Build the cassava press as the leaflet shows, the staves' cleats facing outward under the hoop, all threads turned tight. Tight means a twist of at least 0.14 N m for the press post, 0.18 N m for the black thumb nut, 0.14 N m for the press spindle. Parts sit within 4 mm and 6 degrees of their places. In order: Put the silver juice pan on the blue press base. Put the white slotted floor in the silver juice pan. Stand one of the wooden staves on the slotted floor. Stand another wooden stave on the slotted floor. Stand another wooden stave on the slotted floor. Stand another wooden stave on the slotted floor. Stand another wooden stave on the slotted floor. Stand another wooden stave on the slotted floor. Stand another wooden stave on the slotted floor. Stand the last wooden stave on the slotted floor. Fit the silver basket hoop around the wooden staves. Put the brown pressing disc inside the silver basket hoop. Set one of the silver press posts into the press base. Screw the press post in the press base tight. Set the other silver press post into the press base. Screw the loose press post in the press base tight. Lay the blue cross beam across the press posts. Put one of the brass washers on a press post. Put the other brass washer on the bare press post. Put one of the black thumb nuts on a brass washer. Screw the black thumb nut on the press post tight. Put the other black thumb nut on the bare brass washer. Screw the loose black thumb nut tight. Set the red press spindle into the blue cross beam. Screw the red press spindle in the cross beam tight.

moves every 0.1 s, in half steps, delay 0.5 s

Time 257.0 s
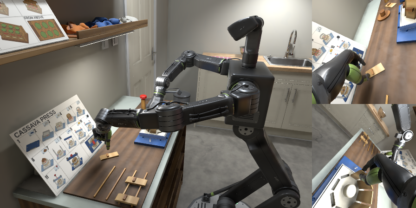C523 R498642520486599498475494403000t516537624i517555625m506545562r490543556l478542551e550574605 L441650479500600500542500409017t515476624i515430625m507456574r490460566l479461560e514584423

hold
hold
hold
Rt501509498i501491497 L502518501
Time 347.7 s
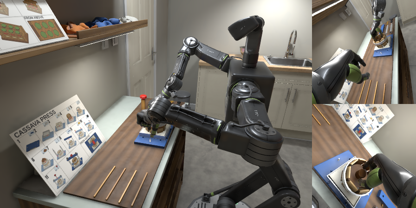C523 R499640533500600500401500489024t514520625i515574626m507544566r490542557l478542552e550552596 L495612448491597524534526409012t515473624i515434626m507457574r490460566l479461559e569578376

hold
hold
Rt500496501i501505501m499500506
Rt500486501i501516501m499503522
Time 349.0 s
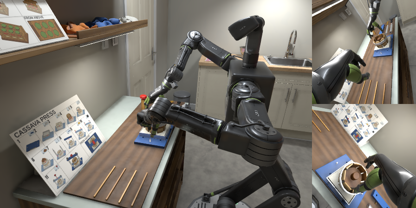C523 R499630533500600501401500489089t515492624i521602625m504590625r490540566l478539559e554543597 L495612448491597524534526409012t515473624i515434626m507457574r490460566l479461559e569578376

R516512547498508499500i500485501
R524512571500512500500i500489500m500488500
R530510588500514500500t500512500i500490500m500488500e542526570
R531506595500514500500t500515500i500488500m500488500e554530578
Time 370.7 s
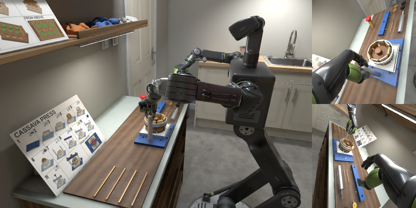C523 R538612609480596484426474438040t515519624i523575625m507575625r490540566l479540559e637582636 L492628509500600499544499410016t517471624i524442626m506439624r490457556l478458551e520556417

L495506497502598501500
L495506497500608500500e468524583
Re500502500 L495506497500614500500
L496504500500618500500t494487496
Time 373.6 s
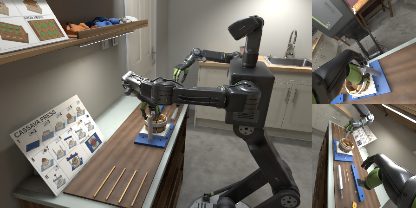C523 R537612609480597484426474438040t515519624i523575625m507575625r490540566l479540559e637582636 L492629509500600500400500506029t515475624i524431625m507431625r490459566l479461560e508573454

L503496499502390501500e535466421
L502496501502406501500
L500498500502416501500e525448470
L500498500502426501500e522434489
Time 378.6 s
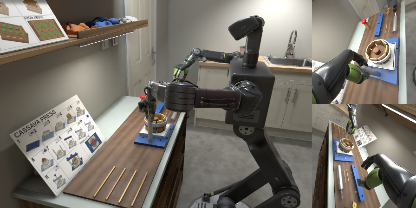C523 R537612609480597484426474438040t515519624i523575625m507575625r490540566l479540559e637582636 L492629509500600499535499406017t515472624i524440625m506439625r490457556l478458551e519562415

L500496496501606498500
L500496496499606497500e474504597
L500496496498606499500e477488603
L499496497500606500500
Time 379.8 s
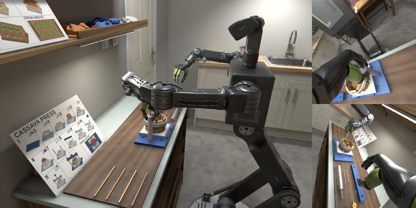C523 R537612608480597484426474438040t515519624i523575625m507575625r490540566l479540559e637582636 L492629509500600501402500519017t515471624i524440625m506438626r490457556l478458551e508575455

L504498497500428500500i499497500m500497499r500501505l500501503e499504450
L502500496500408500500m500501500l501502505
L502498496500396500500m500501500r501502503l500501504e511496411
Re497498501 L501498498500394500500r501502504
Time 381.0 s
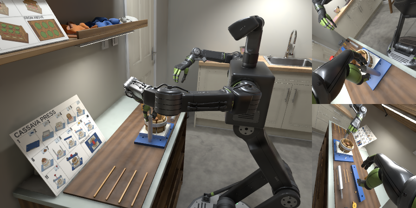C523 R537612608480597484426474438040t515519624i523575625m507575625r490540566l479540559e637582636 L492629509500600498446498416030t515476624i524431625m507431625r490460565l478461559e513571426

L503500499500442500500e510454512
L501498498500442500500e503482508
L501498498500442500500e495512502
L499498497500434500500e485540503
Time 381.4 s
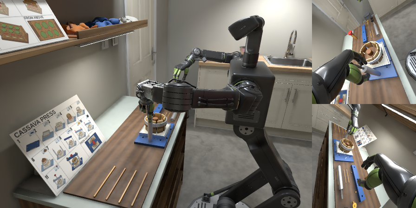C523 R537612608480597484426474438040t515519624i523575625m507575625r490540566l479540559e637582636 L492629509501600499515499401030t515476624i524431625m507431625r490460566l479461560e519558417

L500498496500418500500e476550515
L499498497499404502500
L498498499499396502500
L500498500499396502500
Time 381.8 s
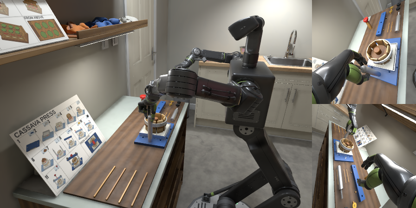C523 R537612609480597484426474438040t515519624i523575625m507575625r490540566l479540559e637582636 L492629509501600499550499413030t515476624i524431625m507431625r490460566l479461560e521553419

L503498499499394502500e474494597
L502498496500394500500t500496500i500505500m500504500
L502498496498394499500e486502595
L505500496498414499500t500501500i500505500m500504500e495492579
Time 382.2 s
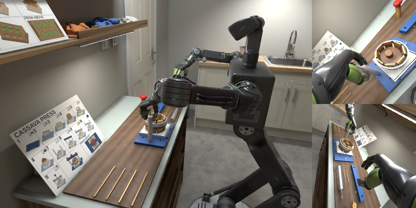C523 R537612608480597484426474438040t515519624i523575625m507575625r490540566l479540559e637582636 L492629509501600500593499463030t515476624i524431625m507431625r490460566l479461560e515560427

L504498497498456499500t500502500i500505500m500505500e503482547
Li500505500
L502500496498500499500i500505500m500505500
Li500505500m499500500
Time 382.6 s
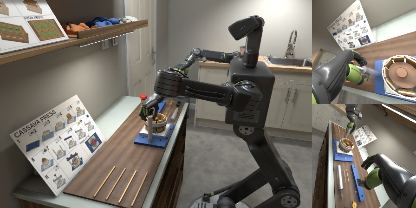C523 R537612609480597484426474438040t515519624i523575625m507575625r490540566l479540559e637582636 L491629509500600501595499531028t515475624i524432625m507431625r490460566l479461560e511560441

Lt500496499i500502499m500501499
Lt501491498i499503498m500503498r500500498l500500498
L503498499500504500500t501487498i499505498m500505498r500500497
L504498497500526500500t501491499i499504499m500504499l501500497
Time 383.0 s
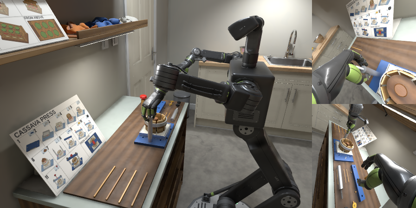C523 R537612609480597484426474438040t515519624i523575625m507575625r490540566l479540559e637582636 L492629509500600501576499565023t515476624i524438626m507437625r490460566l479461560e510558451

L504498497500552500500i499505499m499505499r500500497e505488464
L502498496500576500500t500493498i499506498r500500497l501500498
L501500498501594498500t499493498m500505498l500500498
L501500498501604498500t499492498r500500497l500500498e517504407
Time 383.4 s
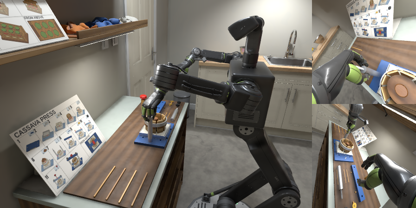C523 R537612608480597484426474438040t515519624i523575625m507575625r490540566l479540559e637582636 L491629509500600500577500564019t515474624i524440625m506438625r490460565l479461559e510558452

L502498496502606501500t499490497i499506498m500505498l500500498
L504498497502604501500t499488497i498507498m500505498r500499497l500499498e527510410
L502500496501600498500l500499498
L502498496501588498500l500499498e524496450
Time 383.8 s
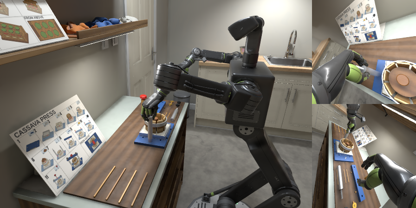C523 R537612609480597484426474438040t515519624i523575625m507575625r490540566l479540559e637582636 L492629509500600499594500534018t516472624i524440626m506439625r490460562l479461556e511556444

L502498496503574499500t498489497r499499499
L502500496503568499500
L500498496503566499500
L500498496502564501500r500499499l500499499
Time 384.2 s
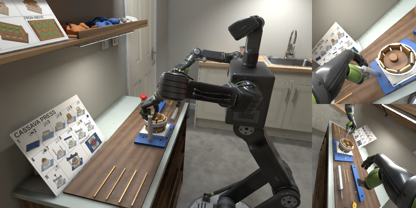C523 R537612608480597484426474438040t515519624i523575625m507575625r490540566l479540559e637582636 L492629509500600499591499459017t516472624i524441625m506439625r491460559l479460553e516557425

L500498496500562500500e490552493
L500498496501566498500
L498498495501576498500
L500498496501584498500
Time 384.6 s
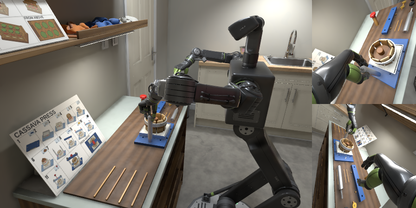C523 R537612609480597484426474438040t515519624i523575625m507575625r490540566l479540559e637582636 L492629509500600499553499415017t516472624i523441625m506439625r490459557l479459552e520558417

L500498496501592498500e470534557
L499498497501602498500
L499498497500606500500e469514590
L499496497498606499500
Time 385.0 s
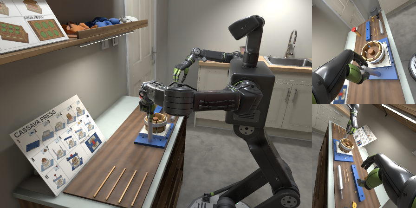C523 R537612609480597484426474438040t515519624i523575625m507575625r490540566l479540559e637581636 L492629509500600499508499400017t516472624i524440626m506439625r490458556l478458551e518567415

L499496497498608499500
L499496497499606497500t497489497m500507497r500499500e484504603
L499496497500606500500
L501496498500600500500t498492498i499506498m500505498e497478587
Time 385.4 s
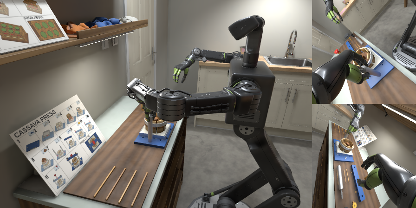C523 R537612608480597484426474438040t515519624i523575625m507575625r490540566l479540559e637582636 L492629509499600500444500417017t516472624i524440626m506439625r490458556l478458551e513575426

L501496498498568499500t500497499i500502499m500502499
Lt501501500i500499500m500499500r500501500e503486524
L503496499500502500500t501503500i500497500m500497500
L501496498500492500500t500505500i499496500m500496500
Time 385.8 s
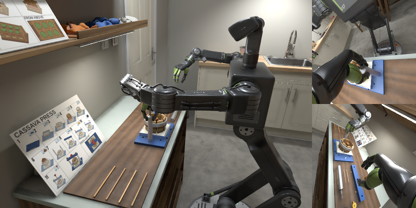C523 R537611609480597484426474438040t515519624i523575625m507575625r490540566l479540559e637581636 L492629508500600500400500490017t516472624i524440626m506438625r490457556l478458551e508576450

L501498498498474499500
L503498499498454499500t500501500m500498500
L504498497500428500500t500498500i500497500m500498500r500500501l500500501e500498448
L502498496501408503500t500498500i500496500m500498500r500501504l500501504
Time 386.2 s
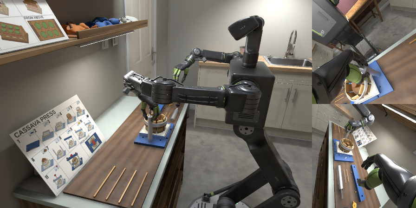C523 R537612609480597484426474438040t515519624i523575625m507575625r490540566l479540559e637582636 L492629508500600500405500530019t516472624i524439626m506437625r490457556l478458551e508573457

L502498496500398500500t499499500l500501503
L502498496501394498500m500499500r500501507l501502505e515496406
L501498498502392501500l500501503
L501498498502394501500r500501504l500500503e530478409
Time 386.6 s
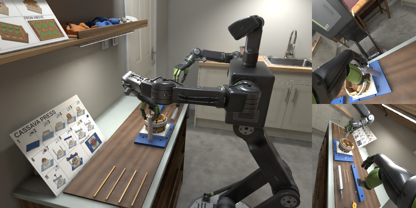C523 R537612609480597484426474438040t515519624i523575625m507575625r490540566l479540559e637582636 L492629509500600500401500511027t516477624i523435626m506434625r490458556l478458551e508574454

L503500499502396501500r500500502l500500502
L503498499502398501500r500500502e534460436
L503496499502410501500l501501502
L501496498502424501500e523440483
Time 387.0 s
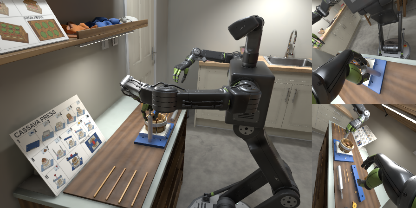C523 R537612608480597484426474438040t515519624i523575625m507575625r490540566l479540559e637581635 L492629509500600499424499435028t515475624i523431626m507432625r490459562l478460556e511572431

L501498498500434500500e519424508
L501498498500438500500e515432515
L501498498500442500500e510460512
L502498496500444500500e502492505
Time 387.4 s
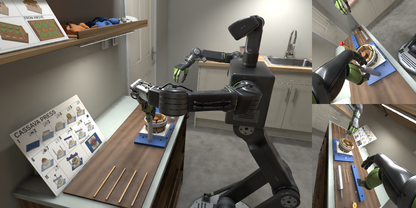C523 R537612608480597484426474438040t515519624i523575625m507575625r490540566l479540559e637582635 L492629509500600499480499402028t515475624i523431626m507431625r490460565l478460558e516567419

L502500496500446500500e494516499
L501500498500434500500e484540501
L499498497500416500500e476542519
L497496496501404503500
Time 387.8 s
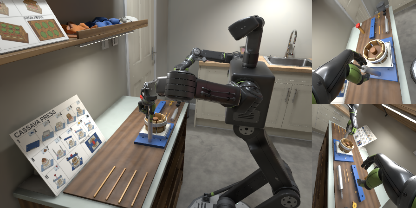C523 R537612609480597484426474438040t515519624i523575625m507575625r490540566l479540559e637582636 L492629509500600499531499405028t515475624i523431626m507431625r490460566l479461559e520553419

L500496500501398503500
L500498500499396502500e472488596
L501500498498394499500
L502498496498392499500t500497501i500506500m500505500e481496601
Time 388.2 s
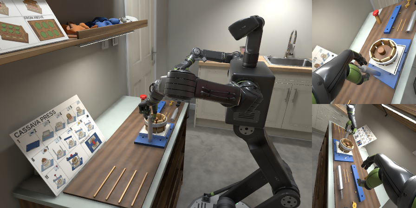C523 R537612608480597484426474438040t515519624i523575625m507575625r490540566l479540559e637582636 L492629509501600499568498427028t515475624i523431626m507431625r490460566l479461559e519555419

L503500495498392499500
L504498497497414501500t500496500i500506499m500505500
L504500497498456499500t500499500i500506500m500505500
Li500506500m500505500
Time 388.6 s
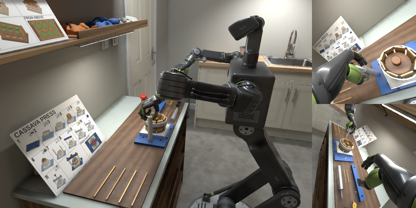C523 R537612609480597484426474438040t515519624i523575625m507575625r490540566l479540559e637582636 L492629509501600501600499491028t515475624i523431626m507431625r490460566l479461559e514557432

Lt500501500m500500499
Lt501493499i500501499m500502499
Lt501487497i499502498m499504498r500500497l500499498
Lt501485496i499504498m499506498l501500497
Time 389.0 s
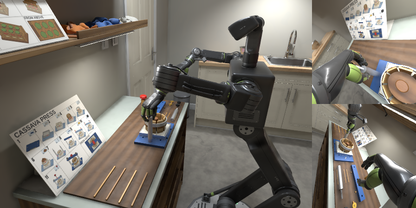C523 R537612609480597484426474438040t515519624i523575625m507575625r490540566l479540559e637582636 L492629509500600501580500560022t515473625i523437626m507436625r490460566l479461559e510558450

L502498496500512500500t501483495i499508497m499508497
L502498496499534502500t501479493i498511496m500511495r500500497l501500498e504488480
L500498496499560502500l500500498
L500498496500586500500t501475491i498513496m500512495r500500497l500500498
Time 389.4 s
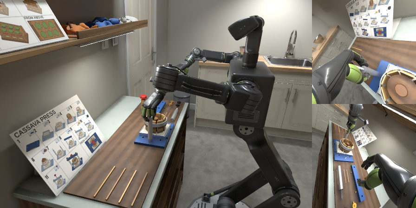C523 R537612608480597484426474438040t515519624i523575625m507575625r490540566l479540559e637582636 L492629509500600500577499564020t515474625i524440626m507437625r490460566l479461559e510559451

L500498496500600500500t501472489i498514495m499513494r500500497l500500498e515496411
L500498496500604500500t502469488i498515495m499515494l500499498
L500498496500606500500r500500497l500499498e526508403
L500498496503604499500i497515494l500499498
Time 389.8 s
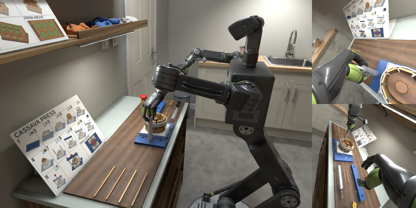C523 R537612609480597484426474438040t515519624i523575625m507575625r490540566l479540559e637582636 L492629509500600499587500550017t516471624i524440625m506438625r490460562l479461556e511557447

L500498496503596499500r499499498e528502433
L500498496502584501500
L500498496502572501500e515494476
L500498496501566498500t501470487r500499499l500499499
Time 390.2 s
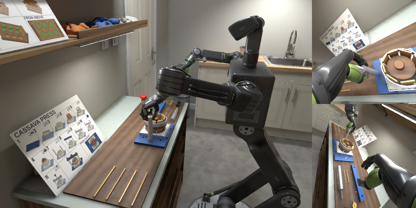C523 R537612609480597484426474438040t515519624i523575625m507575625r490540566l479540559e637582636 L492629509500600499599500489016t516471624i524440625m506439625r491460560l479460554e514557433

L499498497502564501500
L499498497502562501500e494548486
L499496497503564499500t501470488r500498499
L498498495501570498500
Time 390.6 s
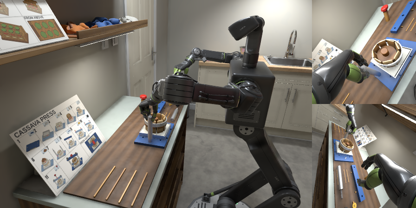C523 R537612608480597484426474438040t515519624i523575625m507575625r490540566l479540559e637582636 L492629509500600499569499428016t516470624i525441625m506439625r490459557l479459552e519558418

L499498497500578500500
L499496497500586500500
L500496496501596498500e471532559
L499496497501604498500
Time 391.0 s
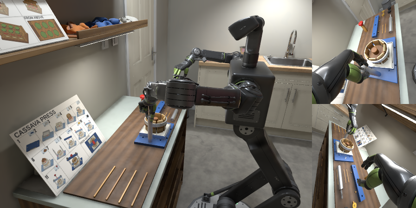C523 R537612609480597484426474438040t515519624i523575625m507575625r490540566l479540559e637582636 L492629509499600499528500404015t516470624i524441625m506439625r490458556l478458551e519562415

L499496497501606498500
L499496497501606498500e473508599
Re500492500 L499496497500608500500
L501496498500608500500e489492603
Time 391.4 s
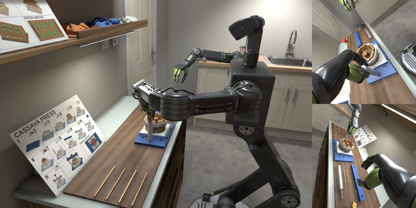C523 R537612609480597484426474438040t515519624i523575625m507575625r490540566l479540559e637582636 L492629509499600499473499404016t516470624i525440625m506438625r490457556l478458551e515572419

Re500510500 L502496496500606500500
L501494498500594500500t501480493i497510496m500510495e499480579
L501496498498554499500t500495499i499502499m500502499
Lt500501500i500498500m500499500
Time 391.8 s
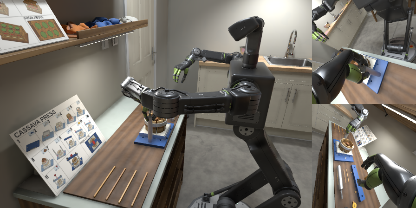C523 R537612609480597484426474438040t515519624i523575625m507575625r490540566l479540559e637582636 L492629508500600500414500450015t515470624i524440625m506438626r490457556l478458551e509576437

L504494497500500500500t500503500i501497500m500497500
L504496497500488500500t500506500i501492500m500494500r500501501l500500501
L503498499500468500500i500492500m500493500r500502504l500501504e501494485
L501500498500448500500t500503500i499495500m500496500l500501503
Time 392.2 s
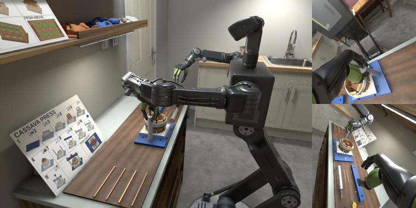C523 R537611609479596484426474438040t515519624i523575625m507575625r490540566l479540559e637582636 L492629508501600501402500522016t515470624i524440625m506438626r490457556l478458551e508574455

L501498498499422502500t500499500r500502506l501502505
L501496498502402501500m500501499r500500504l500501503
L502498496502396501500r500500504l500500503e512496405
L502498496500394500500m500501500r500500502l500500502
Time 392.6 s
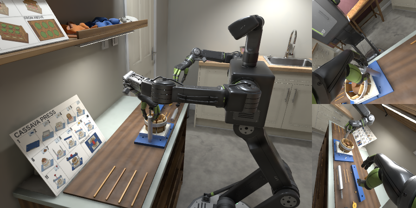C523 R537612608480597484426474438040t515519624i523575625m507575625r490540566l479540559e637581635 L492629508501600500403501526024t515474624i525436625m506434626r490457556l478458551e508574456

L503498499500394500500r500500502e526482407
L503500499502394501500r500500502l501500501
L500498500502398501500l501500501e533470425
L501498498502402501500
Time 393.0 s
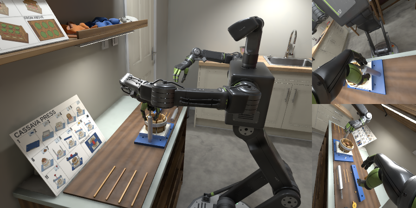C523 R537612609480596484426474438040t515519624i523575625m507575625r490540566l479540559e637583636 L492629509500600500404500473030t515476624i524431625m506430626r490460562l478460556e508574444

L501498498502416501500l500501501e527446467
L503498499502430501500e522432493
L500498500501436503500r500501500
L501498498499442502500
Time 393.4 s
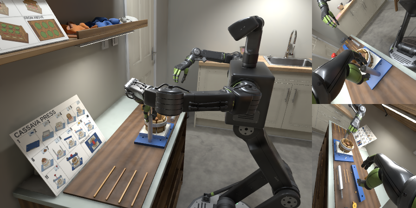C523 R537612608480597484426474438040t515519624i523575625m507575625r490540566l479540559e637582635 L492629509500600499451499413029t515475624i524431625m506431626r490459565l478460558e513570425

L504498497500444500500e510452519
L502498496500446500500e503486508
L499498497500446500500e492518498
L499498497500434500500e482544500
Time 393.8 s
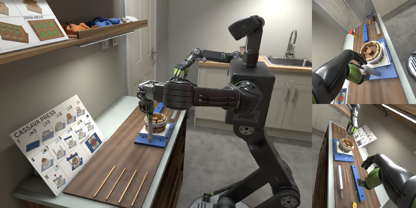C523 R537612608480597484426474438040t515519624i523575625m507575625r490540566l479540559e637582636 L492629509500600500518500402029t515475624i524431625m506431626r490459566l479461559e520555418

L499498497502416501500e474552516
L499498497501402503500
L500496500499396502500
L502498501500394500500
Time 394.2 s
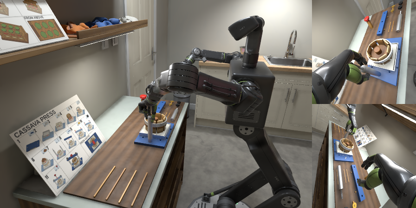C523 R537612609480597484426474438040t515519624i523575625m507575625r490540566l479540559e637582636 L492629509500600499551499414029t515475624i524431625m506431626r490460566l479461559e521549420

L501498498500394500500e477494603
L502500496497394501500t500495500i500505500m500506500
L502498496497392501500e487504597
L504498497498418499500t500499500i500505500m500506500
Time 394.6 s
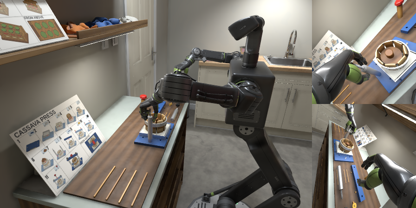C523 R537612608480597484426474438040t515519624i523575625m507575625r490540566l479540559e637582636 L492629508500600500594500465029t515475624i524431625m506431626r490460566l479461559e515557428

L504500497498460499500t500501500i500505500m500506500
L502500496i500505500m500506500
Li500505500m500501499
Li500506500m500499499
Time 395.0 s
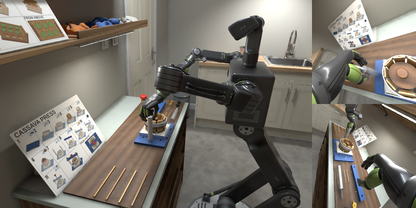C523 R537612609480597484426474438040t515519624i523575625m507575625r490540566l479540559e637582636 L491629509500600500595500533027t515475624i524432625m506432626r490460566l479461559e511557443

Lt501492498i499503499m500505498
Lt502481495i498508497m499511496r500499498l500499498
L503498499501516498500t503473491i497512494m499515494r500500497l501500497
L503498499501540498500t503471490i497514494m499516493l501499497
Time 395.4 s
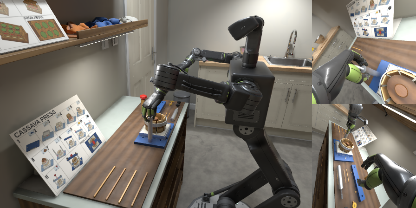C523 R537612609480597484426474438040t515519624i523575625m507575625r490540566l479540559e637582636 L492629509500600499576501565021t515475625i524439626m506439626r490460566l479461559e510558452

L501498498503568499500t503470488i497516493m499517492r500500497l501499497e506490449
L501496498502592501500t501473490i498514494m500515493r500500497
L501498498502606501500t501476492i498513495m500513494l500500498
L501498498501610498500t500474491m500513494r500500497l500500498e524506399
